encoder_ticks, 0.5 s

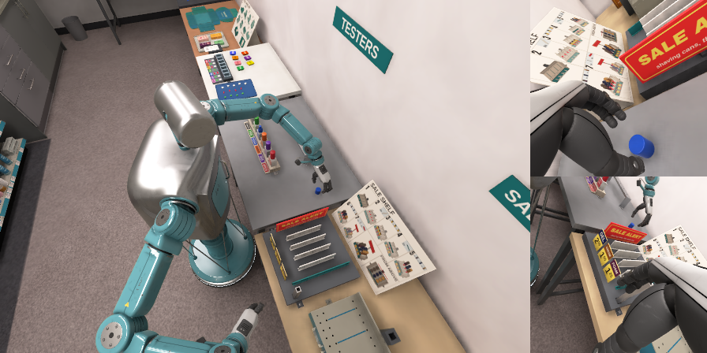R joints 124 116 -113 108 113 -81 -67, 280 -484 188, 0 0 -100, 50 86 0, 96, tips 15 -12 123, 24 105 124, 4 106 125. L joints 82 33 -98 74 89 -35 -9, 584 128 64, -1 0 -100, -65 76 0, 54, tips 15 -12 124, 24 -81 125, 6 -81 125. Torso joints 338. Base. Camera 355 -535 1114, -4 56 -83, 100 4 -2
3456,3364,767,3274,3338,1128,1289,96,15,-12,123,24,105,124,4,106,125,2982,2418,930,2892,3058,1645,1942,54,15,-12,124,24,-81,125,6,-81,125,338,0,0,2048

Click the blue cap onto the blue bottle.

3456,3364,767,3274,3338,1128,1289,96,15,-12,123,23,106,124,4,106,125,2952,2404,930,2864,3048,1669,1928,43,15,-18,124,24,-75,125,6,-75,125,338,0,0,2048
